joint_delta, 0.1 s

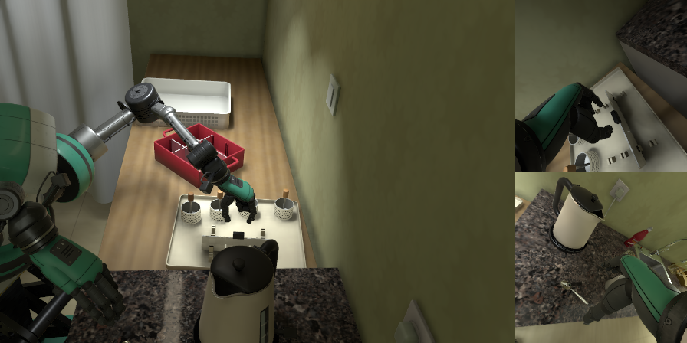R joints 137 59 -67 105 -91 106 -135, 501 -239 310, 0 0 -100, 100 0 0, 96, tips 15 -12 123, 21 106 124, 4 106 125, -13 107 122, -28 104 102. L joints -26 125 55 104 81 -71 65, 617 266 126, 0 1 -100, -95 -30 0, 27, tips 15 -18 124, 15 -76 126, 6 -44 74, -10 -40 66, -22 -39 59. Torso joints 103. Base. Camera 880 -678 960, -19 80 -56, 96 28 8

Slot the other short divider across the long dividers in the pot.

L492507502495500514504499t500500500i500501500m501501500l500500500 B500500500
